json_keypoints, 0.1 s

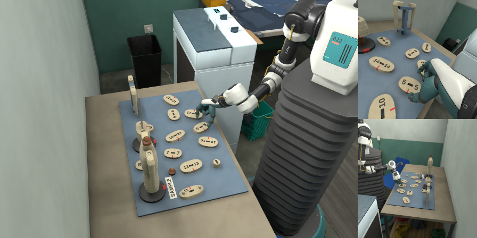R 284 -390 57, 34 -4 -94, -12 -99 0, 42, tips 15 8 124, 15 86 125, 6 44 74, -10 40 66, -21 39 60. Base. Camera 1060 234 979, -52 -52 -68, -71 70 0
{"arm": {"points": [243.3, -385.4, 170.1, 288.0, -359.4, 57.4, 280.4, -421.1, 57.3], "thumb": [14.6, 7.9, 124.0], "index": [14.5, 86.3, 125.2], "middle": [6.2, 43.7, 74.3], "ring": [-9.8, 40.0, 66.0], "little": [-21.1, 39.0, 59.9]}, "base": [0.0, 0.0, 0.000]}

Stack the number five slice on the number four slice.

{"arm": {"points": [244.5, -381.7, 171.0, 289.2, -355.8, 58.4, 281.6, -417.1, 58.2], "thumb": [14.6, 8.1, 124.0], "index": [14.7, 86.5, 125.2], "middle": [6.2, 43.7, 74.4], "ring": [-9.9, 40.1, 65.6], "little": [-20.8, 39.0, 59.9]}, "base": [0.1, 0.3, 0.000]}
